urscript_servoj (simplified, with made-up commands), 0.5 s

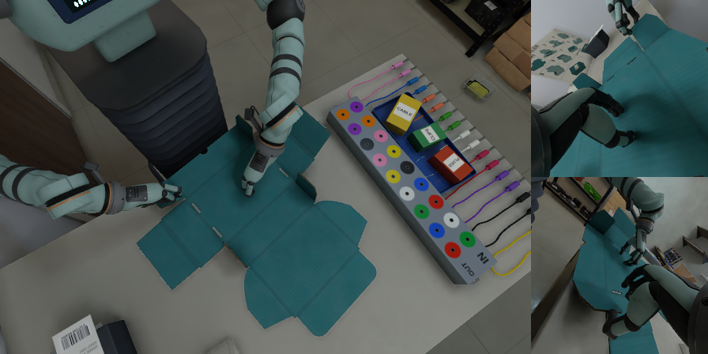R joints 2 38 -18 120 79 -74 -10, 345 -172 43, 8 13 -99, 49 86 15, 28, tips 12 11 90, 13 67 91, 5 36 63. L joints 35 24 -43 89 74 -73 -4, 438 22 15, 0 0 -100, -34 94 -1, 37, tips 12 -16 104, 17 -64 105, 3 -67 105. Torso joints 344. Base. Camera 638 -114 697, -26 22 -94, 66 75 0
right: servoj([0.0262, 0.6613, -0.3057, 2.0998, 1.3813, -1.2962, -0.1776])
right: rq_move(166)
right: set_thumb([0.012, 0.011, 0.090])
right: set_index([0.013, 0.067, 0.091])
right: set_middle([0.005, 0.036, 0.063])
left: servoj([0.6113, 0.4170, -0.7464, 1.5613, 1.2995, -1.2667, -0.0676])
left: rq_move(139)
left: set_thumb([0.012, -0.016, 0.104])
left: set_index([0.017, -0.064, 0.105])
left: set_middle([0.003, -0.067, 0.105])
set_torso([0.344])
set_base([0.000, 0.000, 0.0000])

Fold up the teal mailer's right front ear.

right: servoj([-0.0737, 0.6323, -0.2226, 1.9636, 1.5311, -1.1361, -0.5360])
right: rq_move(172)
right: set_thumb([0.015, 0.013, 0.090])
left: servoj([0.6009, 0.4082, -0.7535, 1.5324, 1.2870, -1.2500, -0.0931])
left: rq_move(119)
left: set_thumb([0.013, -0.012, 0.105])
left: set_index([0.017, -0.067, 0.106])
